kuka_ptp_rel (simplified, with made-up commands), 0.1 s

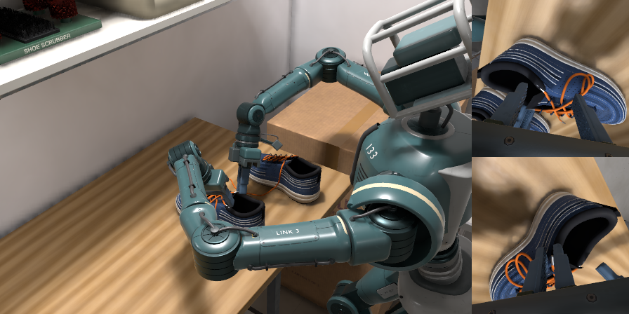R joints 98 29 -105 96 113 -56 16, 457 -9 114, -6 45 -89, -67 64 37, 10. L joints 88 35 -88 87 110 -78 -30, 483 83 131, -15 -39 -91, 97 13 -22, 62. Torso joints 371. Base. Camera 24 884 919, 37 -73 -57, -90 -43 -3

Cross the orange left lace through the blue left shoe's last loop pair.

R: PTP_REL {A1 -0.11, A2 -0.15, A3 -0.01, A4 -0.17, A5 -0.04, A6 0.04, A7 -0.03}
